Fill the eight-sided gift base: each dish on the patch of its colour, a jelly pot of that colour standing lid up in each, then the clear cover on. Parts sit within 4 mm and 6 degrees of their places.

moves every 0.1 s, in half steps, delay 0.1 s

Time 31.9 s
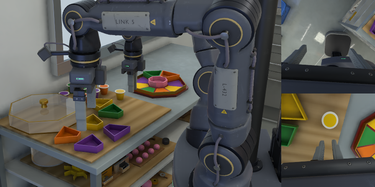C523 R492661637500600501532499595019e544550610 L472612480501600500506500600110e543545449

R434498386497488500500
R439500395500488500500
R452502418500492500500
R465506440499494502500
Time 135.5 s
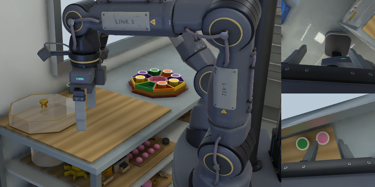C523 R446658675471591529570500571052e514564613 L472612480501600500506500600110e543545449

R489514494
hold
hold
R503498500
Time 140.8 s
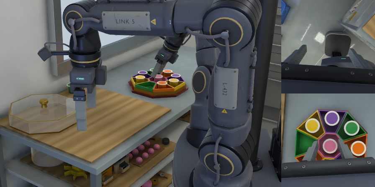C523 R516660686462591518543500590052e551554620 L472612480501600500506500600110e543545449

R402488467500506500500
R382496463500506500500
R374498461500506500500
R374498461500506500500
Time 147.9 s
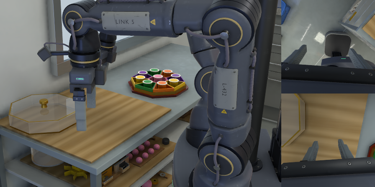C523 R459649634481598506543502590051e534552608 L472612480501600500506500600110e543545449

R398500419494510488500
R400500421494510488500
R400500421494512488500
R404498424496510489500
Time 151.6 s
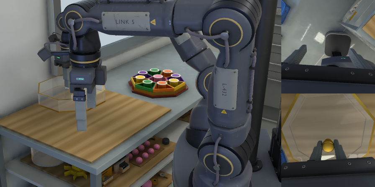C523 R443646618499600500556500583029e513560602 L472612480501600500506500600110e543545449

R601496572
R596496571
R595498573
R594498572
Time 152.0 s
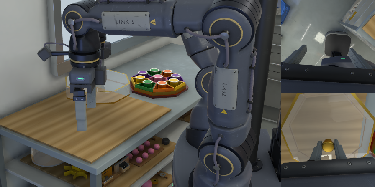C523 R464646634500600500556500583029e528554608 L472612480501600500506500600110e543545449

R594496575
R591496575
R593496576
R588496575
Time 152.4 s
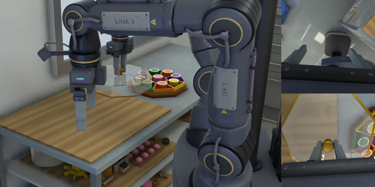C523 R484646651500600500556500583029e540551611 L472612480501600500506500600110e543545449

R589498578
R585498580
R582496578
R579496578
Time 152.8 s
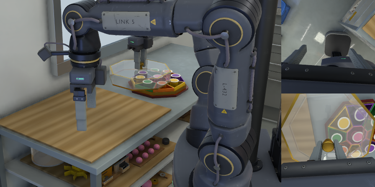C523 R503646669500600500556501583029e545551613 L472612480501600500506500600110e543545449

R576498576
R563510563
R549522548
R526524525
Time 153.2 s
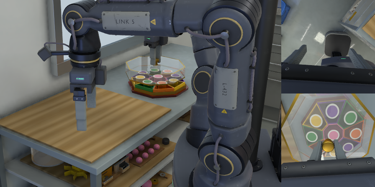C523 R517648684500600500556500583029e544554618 L472612481501600500506500600110e543545449

R511520509
R503510500
hold
hold
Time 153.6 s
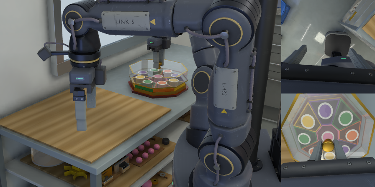C523 R520653687500600500556500583029e542557621 L472612481501600500506500600110e543545449

hold
hold
hold
R502494497
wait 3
R502500497
R502504497500500503500
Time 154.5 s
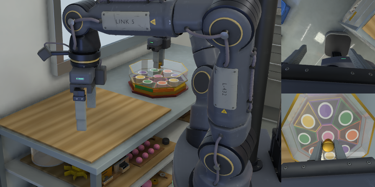C523 R520652686500600500556500583029e543557621 L472612481501600500506500600110e543545449

R502506497
R504508498
R502508497
R501508498
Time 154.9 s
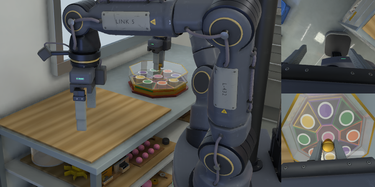C523 R520654686499600500556501583029e542557622 L472612480501600500506500600110e543545449

R501506498
R501506498
R502506497
R502506497
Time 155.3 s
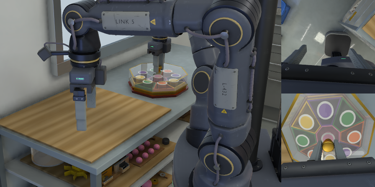C523 R520657686499600500556500583029e542558623 L472612481501600500506500600110e543545449

R501508498
R501508498
R502504497
R502500497
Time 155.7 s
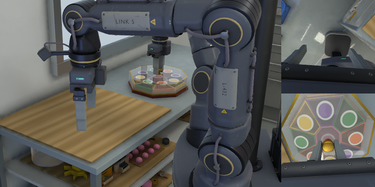C523 R520659686499600500556500583029e541558624 L472612481501600500506500600110e543545449

hold
hold
R502500497499500502519
hold
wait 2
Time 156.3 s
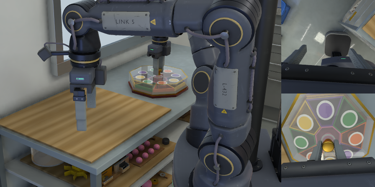C523 R520660686499600501556500583029e541558623 L472612480501600500506500600110e543545449

hold
hold
R503496500
R503488500
R501478498
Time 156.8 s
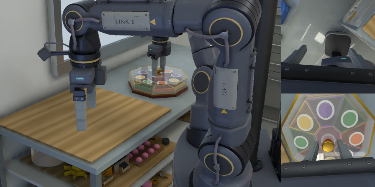C523 R520660686499600500556501583048e541559624 L472612480501600500506500600110e543545449

R502456497
R506438495
R522426484
R543428470
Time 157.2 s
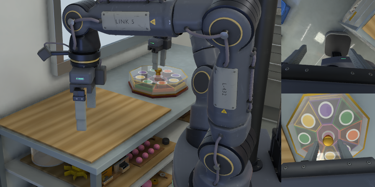C523 R520651686498600500556501583048e544556620 L472612481501600500506500600110e543545449

R572426452
R591434437
R593450435
R581470444
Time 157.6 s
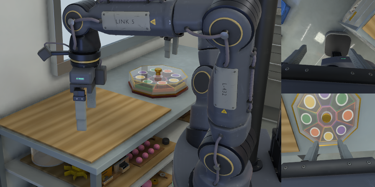C523 R534636676498600500556501583048e557547607 L472612480501600500506500600110e543545449

R555488464
R530496480
R512500491
hold
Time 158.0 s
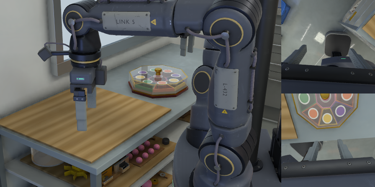C523 R546632668498600500556501583048e566544598 L472612480501600500506500600110e543545449

hold
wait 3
R502498501
hold
hold
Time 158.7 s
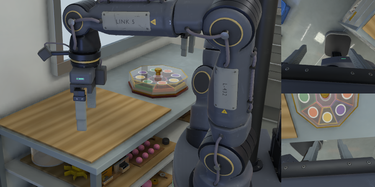C523 R547632668499600500556501583048e566544598 L472612480501600500506500600110e543545449

R501500498
hold
hold
hold
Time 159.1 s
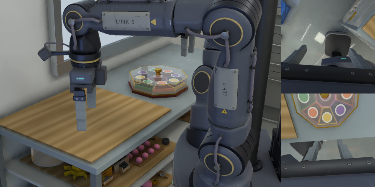C523 R547632668499600500556501583048e566544598 L472612480501600500506500600110e543545449

hold
hold
hold
hold
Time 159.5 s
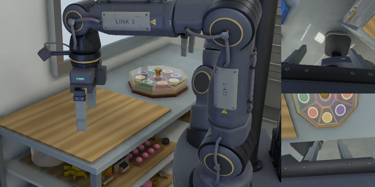C523 R547632668499600500556501583048e566544598 L472612480501600500506500600110e543545449

done
